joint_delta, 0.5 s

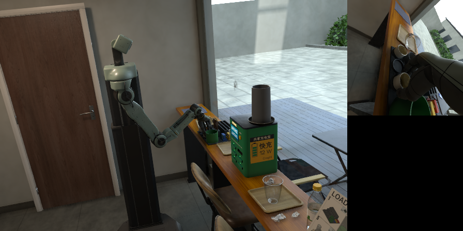R joints -103 22 101 19 -88 -46, -127 574 50, 11 20 -97, -87 49 0, 47, tips 20 22 149, 31 87 150, 9 88 150, -13 51 69. Torso joints 672. Base. Camera 1877 29 881, -94 14 -31, 18 98 -11

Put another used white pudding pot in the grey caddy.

R501500500499498499504t500499500i499502500m500502500r500500500 B500500500
